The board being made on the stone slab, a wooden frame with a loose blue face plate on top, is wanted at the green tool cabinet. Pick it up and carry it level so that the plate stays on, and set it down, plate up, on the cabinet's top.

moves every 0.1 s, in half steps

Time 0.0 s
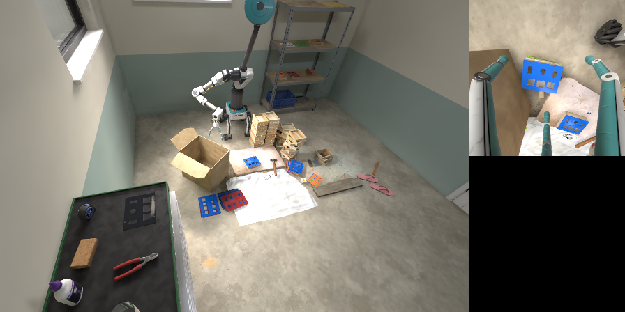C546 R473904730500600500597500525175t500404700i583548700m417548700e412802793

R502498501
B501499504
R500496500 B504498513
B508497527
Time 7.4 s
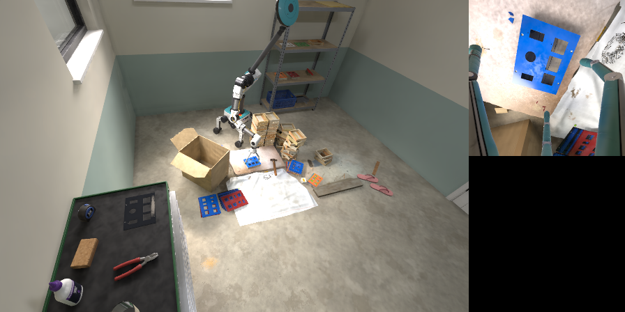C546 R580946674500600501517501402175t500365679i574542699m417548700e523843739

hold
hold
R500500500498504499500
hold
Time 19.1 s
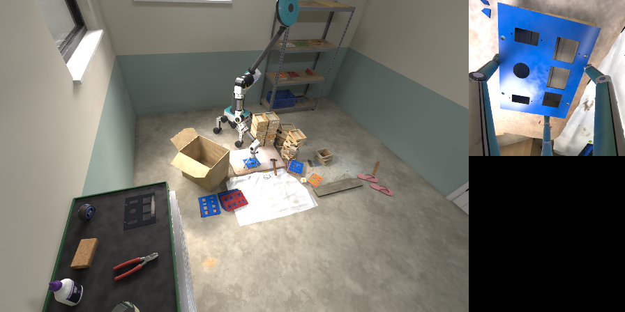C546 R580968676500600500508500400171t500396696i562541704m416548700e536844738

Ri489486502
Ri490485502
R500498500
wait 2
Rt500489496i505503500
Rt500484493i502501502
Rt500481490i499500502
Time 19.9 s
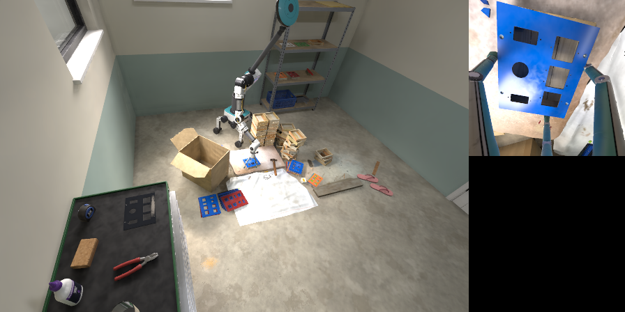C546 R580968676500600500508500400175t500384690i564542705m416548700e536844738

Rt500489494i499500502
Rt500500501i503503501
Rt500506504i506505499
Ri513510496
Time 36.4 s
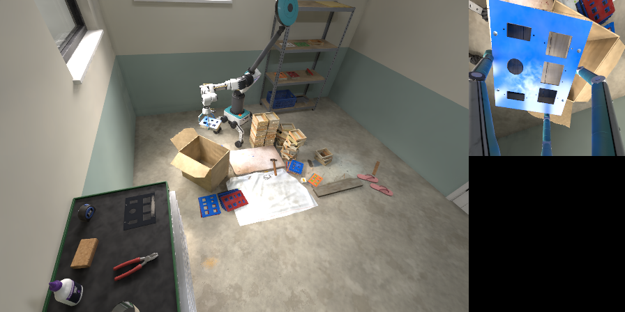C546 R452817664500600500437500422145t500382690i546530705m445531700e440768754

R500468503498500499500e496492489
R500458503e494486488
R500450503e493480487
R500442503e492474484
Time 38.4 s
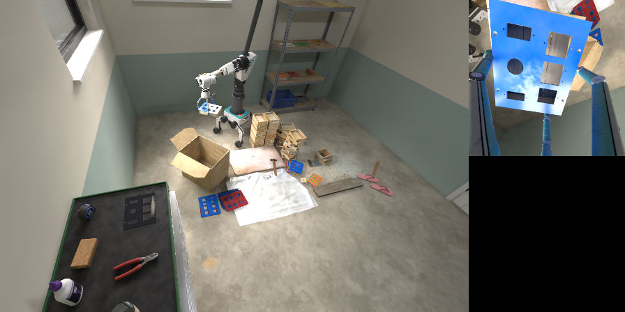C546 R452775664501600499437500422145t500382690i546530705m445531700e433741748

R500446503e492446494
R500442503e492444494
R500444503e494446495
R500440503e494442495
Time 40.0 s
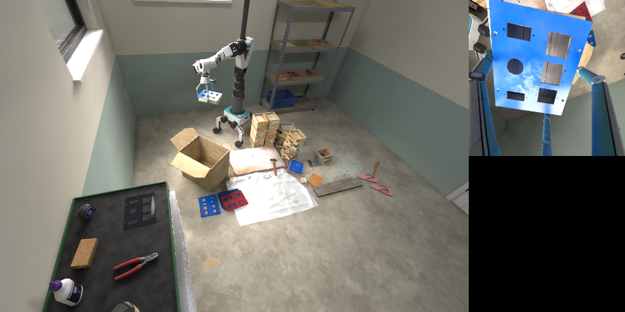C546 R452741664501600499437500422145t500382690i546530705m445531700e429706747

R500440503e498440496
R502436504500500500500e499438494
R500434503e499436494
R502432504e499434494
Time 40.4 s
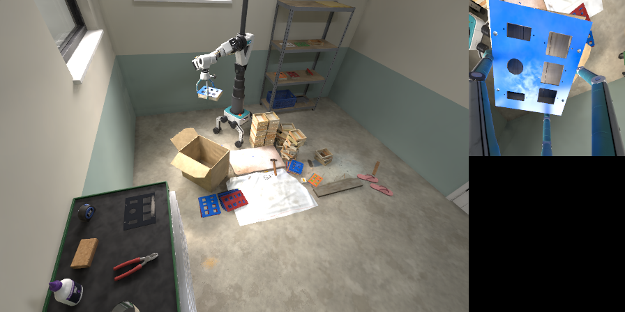C546 R452734664501600499437500422145t500382690i546530705m445531700e429697747

R500432503e499432494
R503434502e499432494
R502440501e499434494
R503448502502500501500e500438497
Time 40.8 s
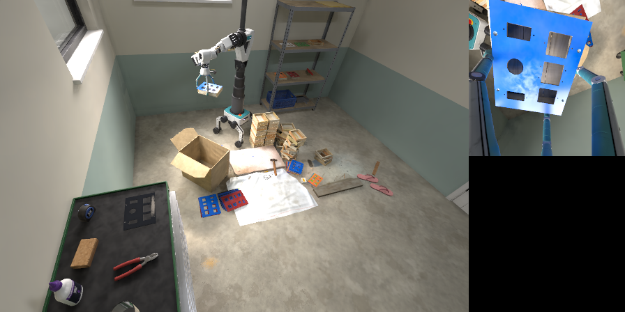C546 R452723664501600499437500422145t500382690i546530705m445531700e428688746

R500456503e500448497
R502464504e500460497
R502474504e500472497
R502482504
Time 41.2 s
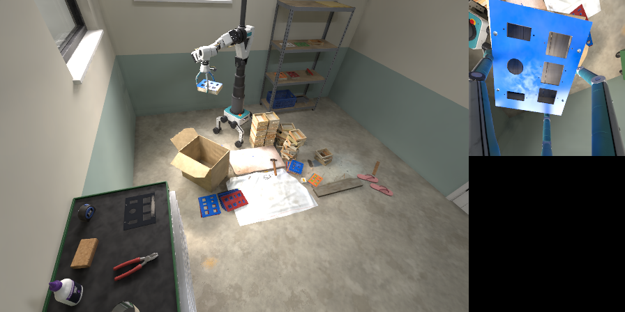C546 R452718664500600500437500422145t500382690i546530705m445531700e428681747

hold
hold
hold
hold
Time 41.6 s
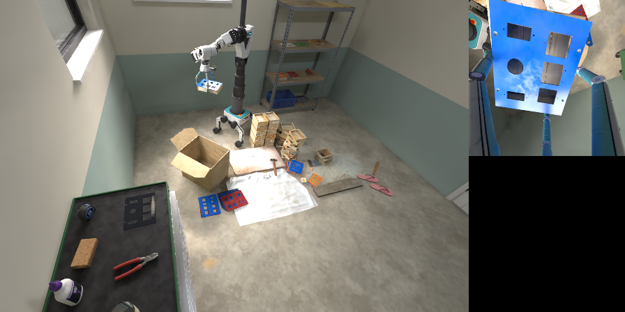C546 R452717664500600500437500422145t500382690i546530705m445531700e428680747

B497500504
B492500510
R500494503 B486500517
B481500525
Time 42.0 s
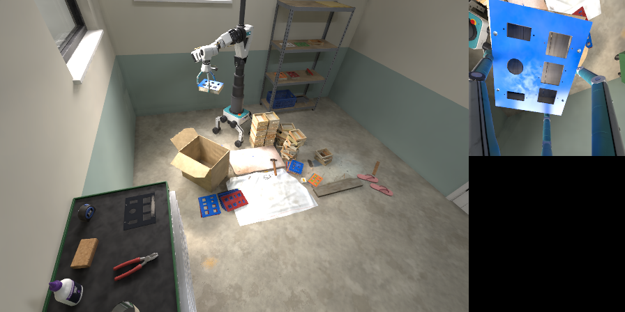C546 R455717664500600500440500420145t500382690i546530705m445531700e428680746

B475500532
B469500539
B464499546
B460499553
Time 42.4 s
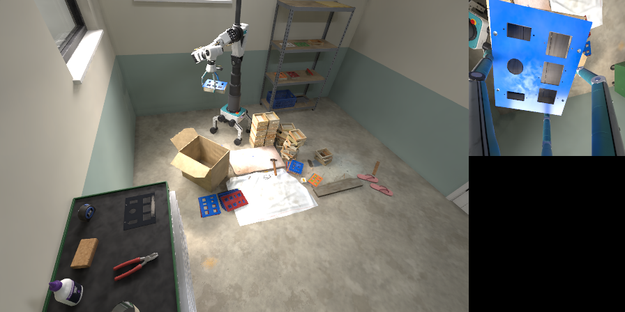C546 R466717664500600500450500413145t500382690i546530705m445531700e429680742

B455499558
B450499564
B446498569
B443497573
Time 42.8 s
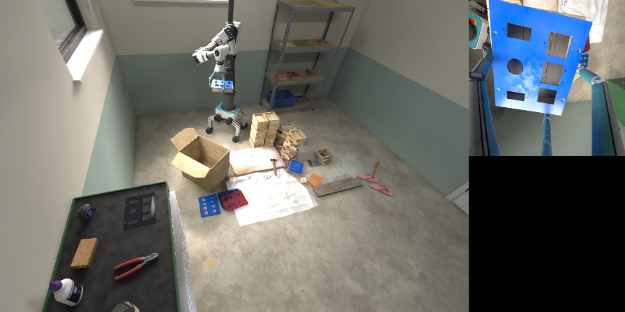C546 R481717667500600500465500406145t500382690i546530705m445531700e432680737

B440497577
B438497580
B436497583
R499494504500500497500 B434496585
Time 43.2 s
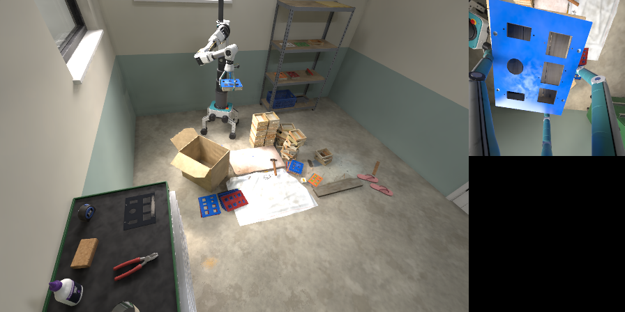C546 R503717675499600500490500400145t500382690i546530705m445531700e437680731

B432496587
R498496503 B432496588
B432496588
B432496587
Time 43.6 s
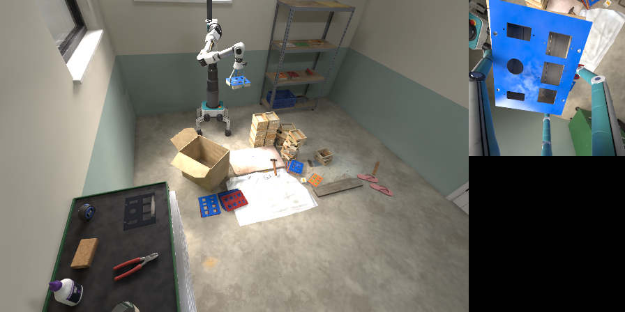C546 R521717688500600500516500401145t500382690i546530705m445531700e443680726

B433496586
B435496585
B437497582
B439497579
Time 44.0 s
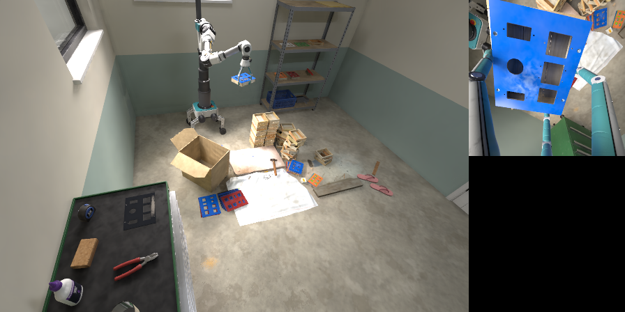C546 R535717705500600500539500408145t500382690i546530705m445531700e451680722

B441497575
B445498571
B449498566
B453498561
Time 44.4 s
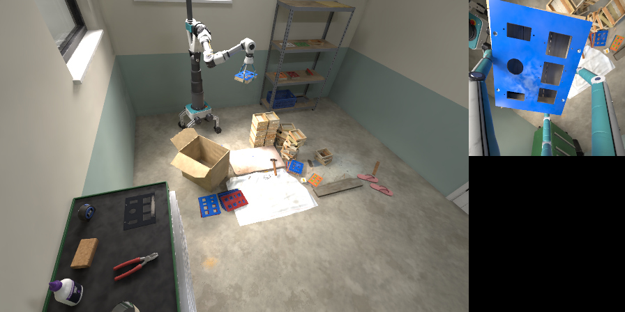C546 R544717721500600500557500418145t500382690i546530705m445531700e457680721

B457499556
B462500549
B466500543
B472499536
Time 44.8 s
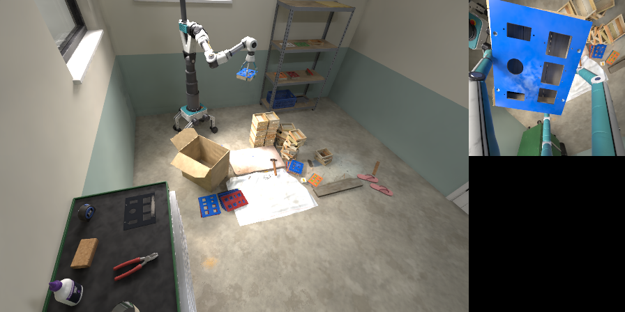C546 R547717732500600500567500426145t500382690i546530705m445531700e462680721

B478500529
B484500521
B489500514
R498494503 B494500507
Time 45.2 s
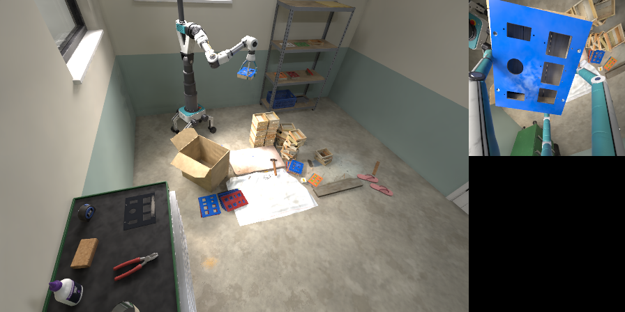C546 R549717738500600500572500430145t500382690i546530705m445531700e464681721

B496501504
B494502505
B488503510
B481504515
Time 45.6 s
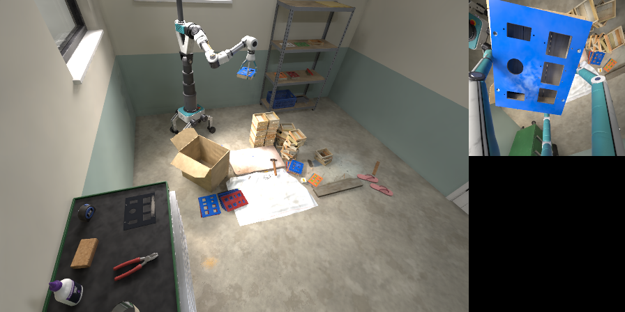C546 R548717740500600500573500432145t500382690i546530705m445531700e464681721

B475505520
B469506524
B463507529
B458508534
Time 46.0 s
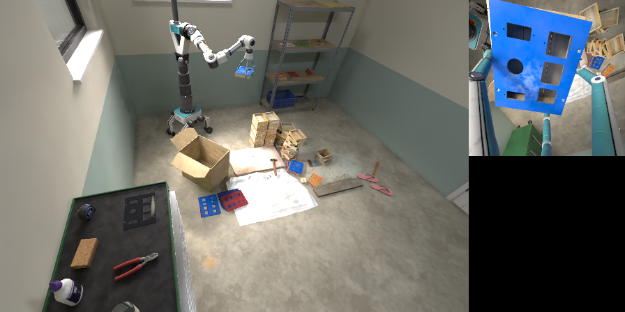C546 R543717744500600500578500438145t500382690i546530705m445531700e461681720

B453508538
B449509541
B444510544
B440511548
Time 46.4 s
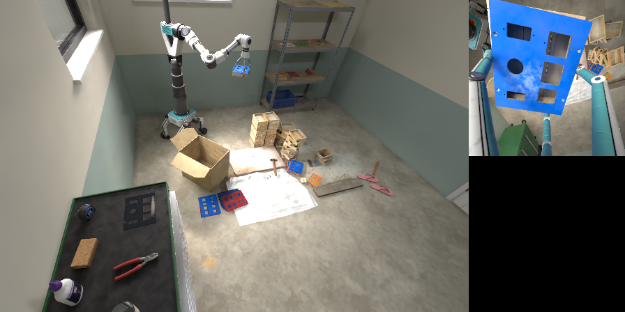C546 R536717751500600500584500446145t500382690i546530705m445531700e457680717

B436511551
B434512553
B431512555
B428512558
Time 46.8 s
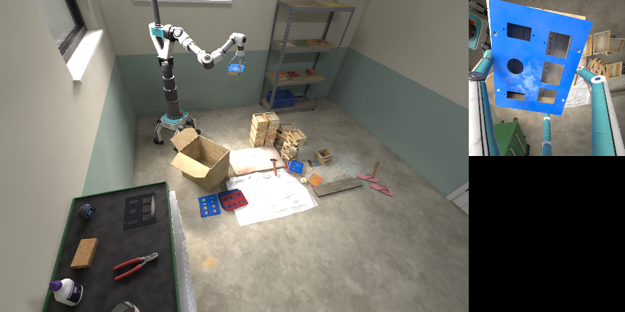C546 R523717759500600500592500462145t500382690i546530705m445531700e451680713

B426512559
B425512560
B424513560
B424513561
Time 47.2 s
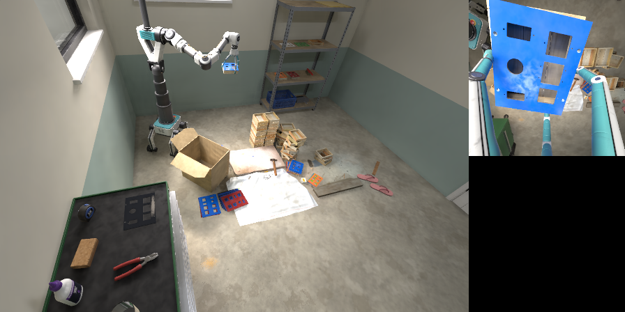C546 R509717765500600500598500479145t500382690i546530705m445531700e446680708

B425513561
B425512560
B426512559
B428512558
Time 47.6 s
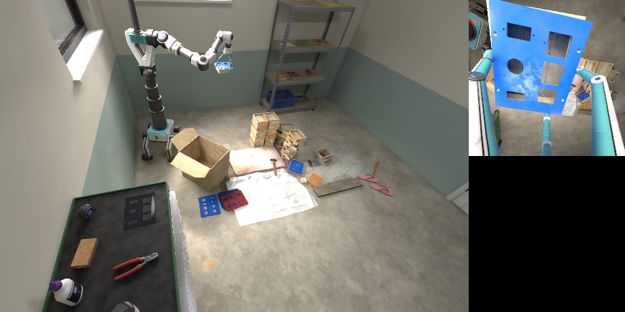C546 R493717769500600500600500496145t500382690i546530705m445531700e442680702

B430512556
B432512553
B436511551
B440511549
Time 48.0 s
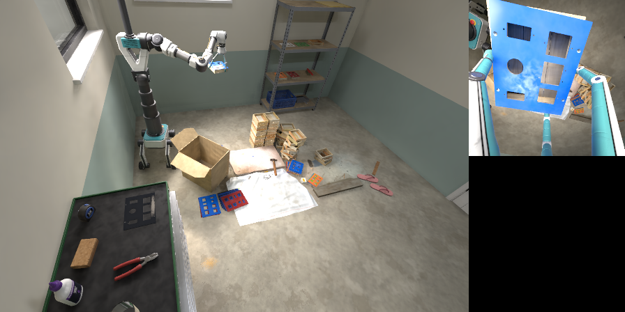C546 R480717770500600500599500511145t500382690i546530705m445531700e439680695

B443510546
B447510542
B452509538
B458508534
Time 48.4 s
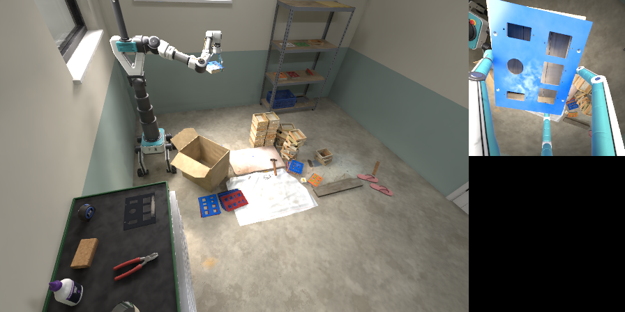C546 R469717769500600501597500523145t500382690i546530705m445531700e438680690

B463507530
B468506526
B474505521
B480504516
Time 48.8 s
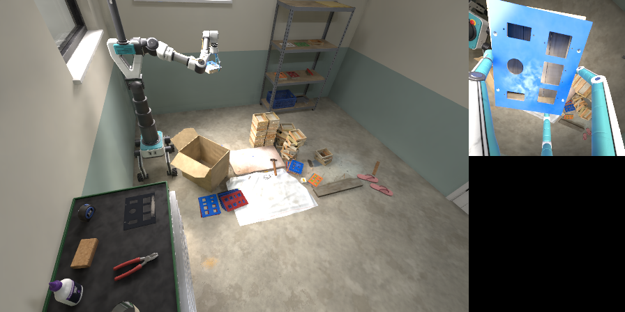C546 R463717768500600501595500530145t500382690i546530705m445531700e437680687

B486503511
B491502507
hold
hold
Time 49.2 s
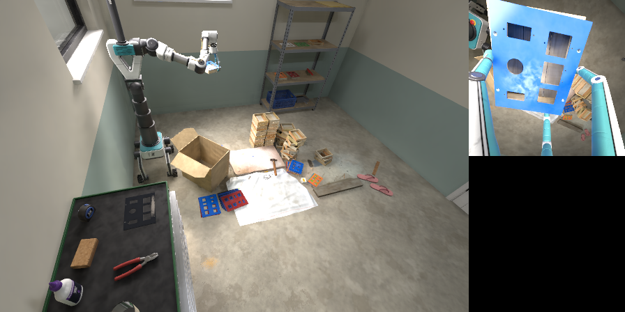C546 R461717768500600501595500532145t500382690i546530705m445531700e437680686

hold
B498501500
B489503501
B474506502
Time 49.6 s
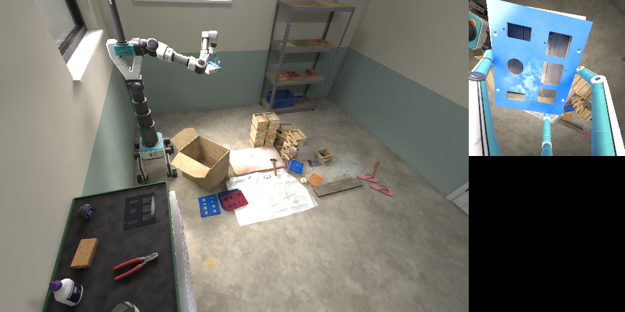C546 R462717766500600500595500532145t500382690i546530705m445531700e437680684

B460509503
B449511504
B443512504
B441513505
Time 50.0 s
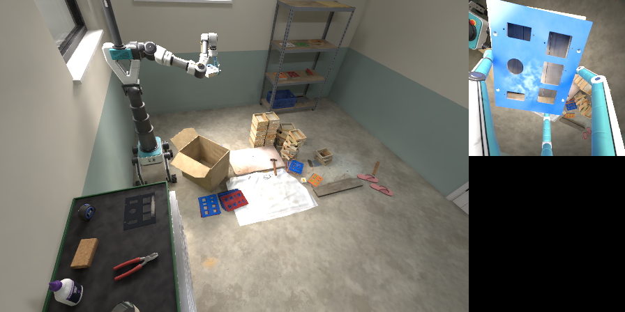C546 R462717745500600501594500533145t500382690i546530705m445531700e439681665

B444512504
B451511503
B463508502
B478505502
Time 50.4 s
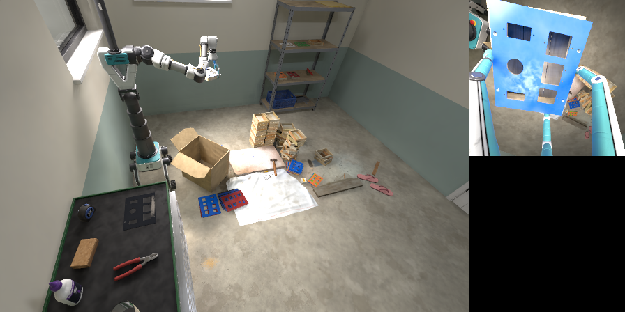C546 R463717727500600501594500534145t500382690i546530705m445531700e440681646

hold
B499500500
B499499500
B497500500
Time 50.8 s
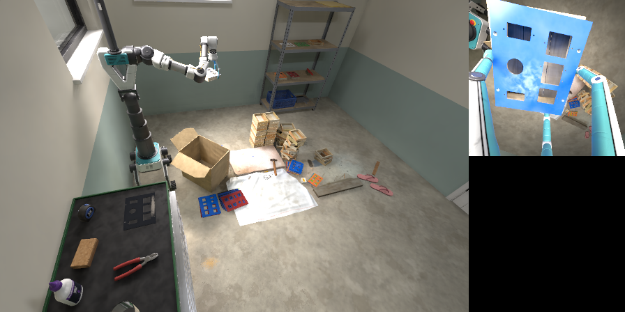C546 R463717727500600500594500534145t500382690i546530705m445531700e441680644

B496500500
B495501500
B494500500
B493500500
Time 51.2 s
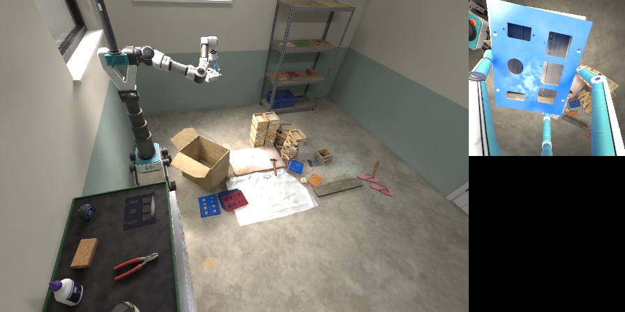C546 R464717725500600501594500534145t500382690i546530705m445531700e441681642

B492500500
B491500500
B491500500
B490500500
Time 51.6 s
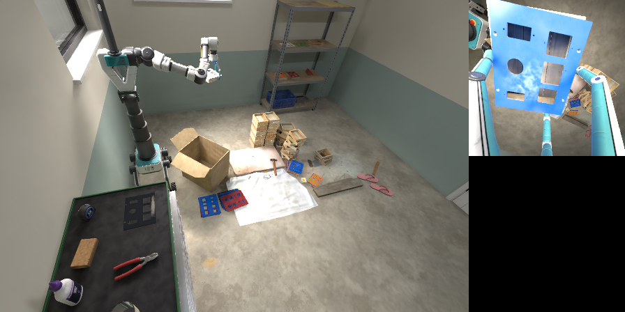C546 R465717721500600501594500534145t500382690i546530705m445531700e442681639

B489500500
B489500500
B489500500
B489500500
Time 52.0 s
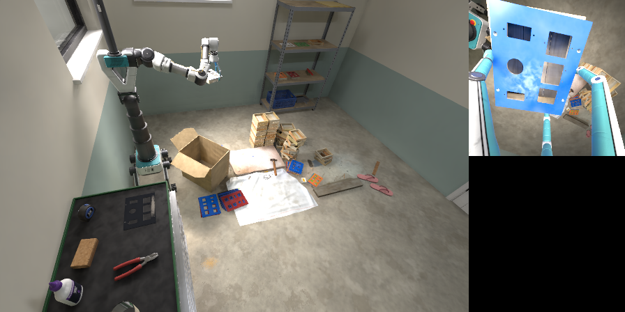C546 R466717717500600501594500534145t500382690i546530705m445531700e444681634

B489500500
B489500500
B489500500
B490500500
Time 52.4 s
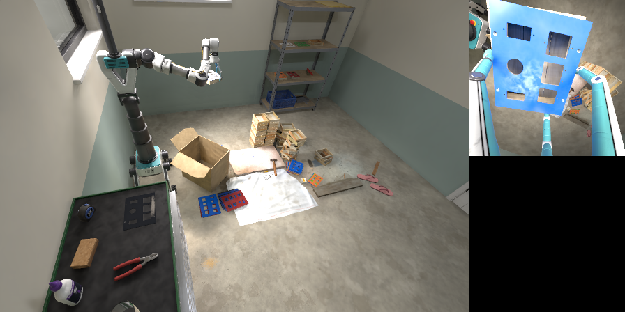C546 R468717712500600501594500534145t500382690i546530705m445531700e445681630

B490500500
B491500500
B491500501
B492500500
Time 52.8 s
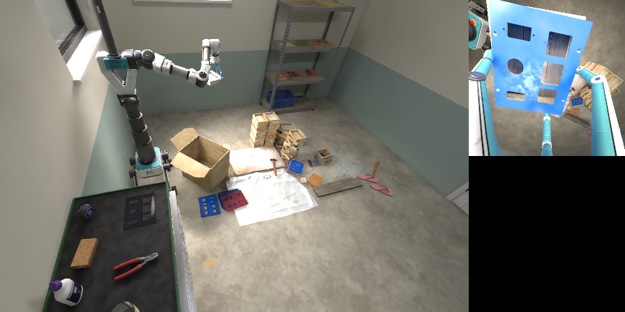C546 R469717709500600501594500534145t500382690i546530705m445531700e446681626

B493500500
B494500500
B495500500
B496500500
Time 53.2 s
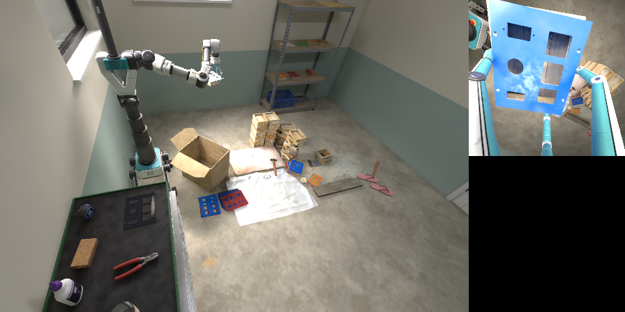C546 R470717707500600501594500534145t500382690i546530705m445531700e447681624

hold
B498500500
B498500500
B492500500
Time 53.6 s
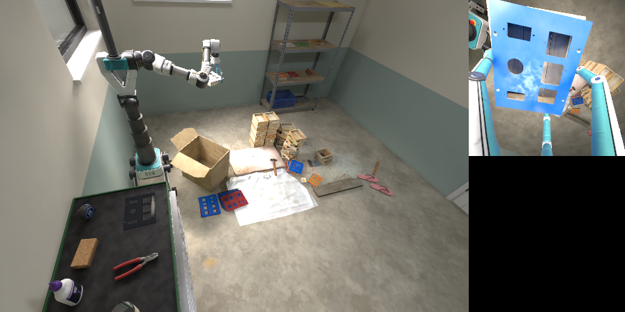C546 R470717706500600501594500534145t500382690i546530705m445531700e448681623

B483500500
B471500501
B460500501
B450500500
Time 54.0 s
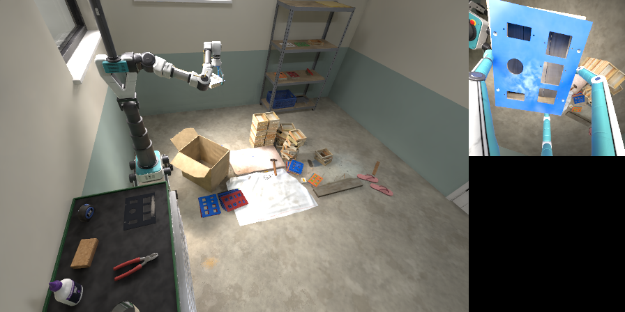C546 R474717694500600500594500534145t500382690i546530705m445531700e451681613

B443500500
B437500501
B433500501
B431500500
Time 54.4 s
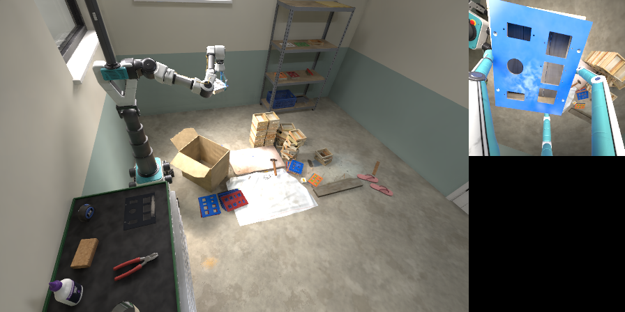C546 R482717669500600500594500534145t500382690i546530705m445531700e459681589

B431500500
B433500501
B437500501
B443500500
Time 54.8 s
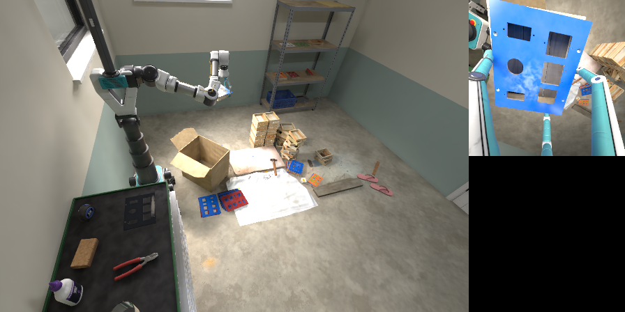C546 R490717645500600501594500534145t500382690i546530705m445531700e468681563

B450500500
B460500500
B470500500
B482500500
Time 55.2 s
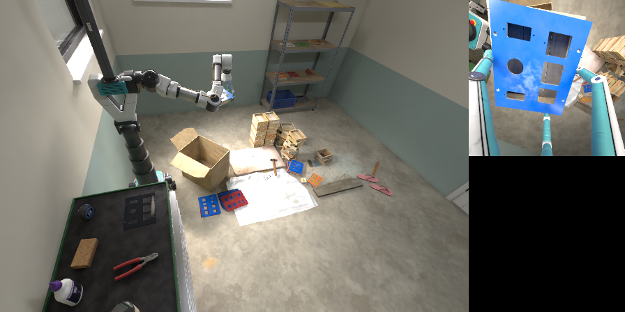C546 R495717628500600501594500534145t500382690i546530705m445531700e473681546

B492499499
B496494489
B494486474
B489478458
